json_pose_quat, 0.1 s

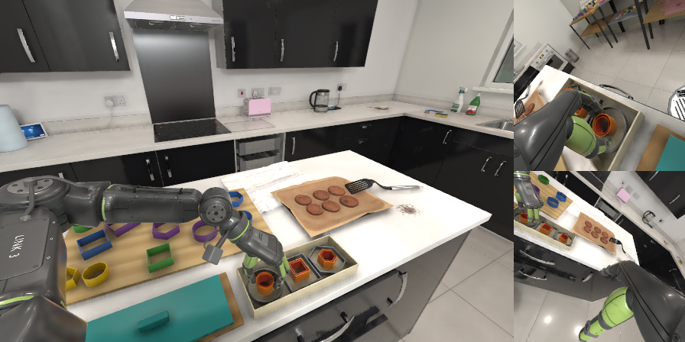R 449 -230 1198, 0 0 -100, 76 65 0, 96, tips 15 -12 123, 21 106 124, 4 106 125, -13 107 122, -28 104 102. L 398 205 980, 0 -1 -100, -43 90 -1, 36, tips 15 -20 124, 24 -72 125, 6 -71 125, -11 -42 56, -22 -42 51. Base. Camera 101 48 1441, 76 46 -46, 52 -86 0
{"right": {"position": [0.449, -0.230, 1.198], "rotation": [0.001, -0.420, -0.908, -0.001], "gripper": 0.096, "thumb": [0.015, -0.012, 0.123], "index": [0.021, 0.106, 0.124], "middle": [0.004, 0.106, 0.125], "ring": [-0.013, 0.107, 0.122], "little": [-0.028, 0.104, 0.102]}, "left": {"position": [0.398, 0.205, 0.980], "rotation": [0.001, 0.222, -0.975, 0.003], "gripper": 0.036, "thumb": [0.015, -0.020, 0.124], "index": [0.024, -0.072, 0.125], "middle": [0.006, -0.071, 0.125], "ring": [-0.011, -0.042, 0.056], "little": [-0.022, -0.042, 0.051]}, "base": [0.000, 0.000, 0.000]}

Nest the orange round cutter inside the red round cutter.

{"left": {"position": [0.398, 0.205, 0.978], "gripper": 0.022, "thumb": [0.016, -0.029, 0.122], "index": [0.023, -0.067, 0.124], "middle": [0.006, -0.067, 0.124], "ring": [-0.011, -0.043, 0.056], "little": [-0.021, -0.041, 0.052]}}
